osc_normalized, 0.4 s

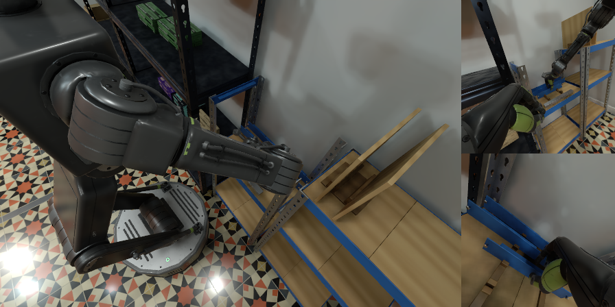R 502 -205 47, 8 -1 -100, 99 -7 8, 11, tips 15 28 123, 16 64 124, 6 44 73, -10 41 65, -21 40 58. L 194 62 224, 12 -57 -81, -89 30 -34, 0, tips 14 -42 123, 22 -51 126, 4 -49 125, -12 -51 122, -28 -53 110. Base. Camera 20 -465 828, 41 39 -83, 75 -66 5

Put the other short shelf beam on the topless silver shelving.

[0.002, 0.002, -0.095, 0.000, 0.000, 0.000, 0.67, -0.003, -0.022, 0.007, -0.005, 0.029, 0.009, 0.000, 0.000, 0.000, 0.000, -0.002, 0.009, 0.000, 0.000, 0.000, 0.000, 0.000, 0.000, 0.000, 0.000, 0.000, 1.00, 0.000, 0.000, 0.000, 0.000, 0.000, 0.000, 0.000, 0.000, 0.000, 0.000, 0.000, 0.000, 0.000, 0.000, 0.000, 0.000, 0.000, 0.000]
